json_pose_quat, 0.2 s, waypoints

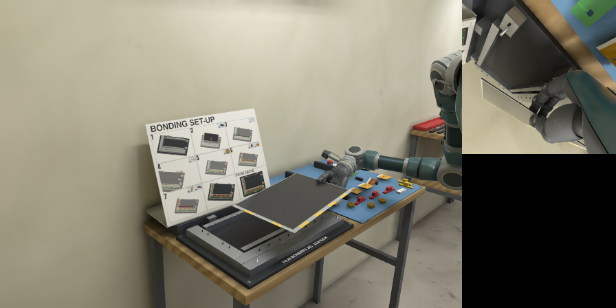R 346 -335 112, 66 68 32, 28 17 -94, 0, tips 16 44 123, 24 55 123, 6 57 124, -10 43 56, -22 42 51. Base. Camera 693 797 565, -5 -95 -30, -100 5 1
{"arm": {"position": [0.346, -0.335, 0.112], "rotation": [0.740, -0.549, 0.195, -0.335], "gripper": 0.000, "thumb": [0.016, 0.044, 0.123], "index": [0.024, 0.055, 0.123], "middle": [0.006, 0.057, 0.124], "ring": [-0.010, 0.043, 0.056], "little": [-0.022, 0.042, 0.051]}, "base": [0.000, 0.000, 0.000]}

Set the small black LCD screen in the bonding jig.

{"arm": {"position": [0.420, -0.351, 0.088], "rotation": [0.697, -0.566, 0.271, -0.347], "thumb": [0.021, 0.086, 0.093], "index": [0.020, 0.043, 0.118], "middle": [0.004, 0.032, 0.109], "ring": [-0.011, 0.043, 0.056], "little": [-0.021, 0.042, 0.051]}, "base": [0.000, -0.001, 0.000]}
